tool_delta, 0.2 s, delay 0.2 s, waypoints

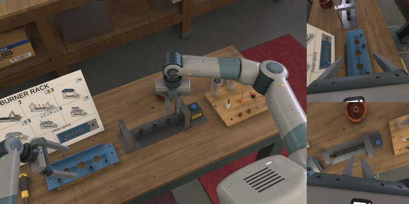R 19 1009 754, 0 100 0, 100 0 -7, 28. L -404 1081 563, 52 83 23, 40 0 -92, 120. Base. Camera 1162, -5 78 62, 100 6 0

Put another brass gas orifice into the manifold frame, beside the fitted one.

R537634506499500432503 L500500500501499501500 B501501500
